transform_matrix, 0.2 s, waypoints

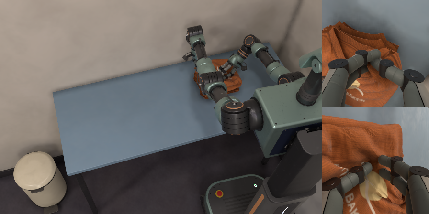R 553 66 92, -27 67 -69, -5 70 71, 9, tips 0 -14 145, 12 12 147, -12 13 147. L 630 175 102, -18 -12 -98, 95 24 -20, 0, tips 0 1 141, 12 0 143, -12 -11 147. Base. Camera -533 661 1616, 53 -13 -84, -22 -97 1
right matrix: -0.961 -0.054 -0.272 0.553 -0.230 0.705 0.671 0.066 0.155 0.707 -0.690 0.092; gripper: 0.009; thumb: 0.000 -0.014 0.145; index: 0.012 0.012 0.147; middle: -0.012 0.013 0.147
left matrix: -0.255 0.950 -0.178 0.630 0.964 0.238 -0.116 0.175 -0.068 -0.201 -0.977 0.102; gripper: 0.000; thumb: 0.000 0.001 0.141; index: 0.012 0.000 0.143; middle: -0.012 -0.011 0.147
base: 0.000 0.000 0.000

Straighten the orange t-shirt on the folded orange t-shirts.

right matrix: -0.961 -0.053 -0.273 0.553 -0.229 0.705 0.672 0.066 0.157 0.708 -0.689 0.094; gripper: 0.013; thumb: 0.000 -0.018 0.147; index: 0.012 0.013 0.147
left matrix: -0.262 0.954 -0.146 0.628 0.962 0.246 -0.117 0.180 -0.076 -0.171 -0.982 0.096; thumb: 0.000 -0.013 0.133; index: 0.012 0.008 0.138; middle: -0.012 0.009 0.137
